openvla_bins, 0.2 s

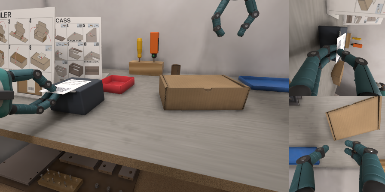R 272 -205 435, 0 94 35, -98 -7 19, 40, tips 0 -29 146, 12 28 147, -12 27 147. L -234 -9 341, 25 -4 97, 8 -99 -6, 0, tips 0 9 146, 12 -7 147, -12 -7 147. Base. Head -16 23. Camera 205, 0 -92 -40

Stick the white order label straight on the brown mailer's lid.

128 128 128 128 128 128 81 128 128 128 128 128 128 128 128 128 128 128 128 128 128 128 0 128 123 125 128 132 127 128 132 126 128 128 128 128 128
